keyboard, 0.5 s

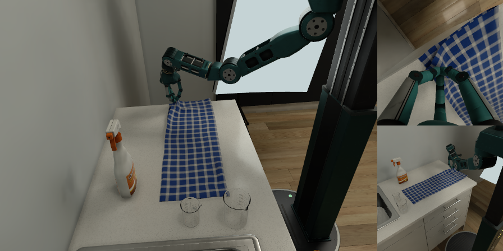R -101 634 1183, 14 99 1, 54 -7 -84, 0, tips 0 -6 153, 5 3 153, -11 6 152. Camera 688, -3 56 83, 100 5 0

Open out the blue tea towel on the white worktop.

> d34 r56 w2 e4 j1 z33
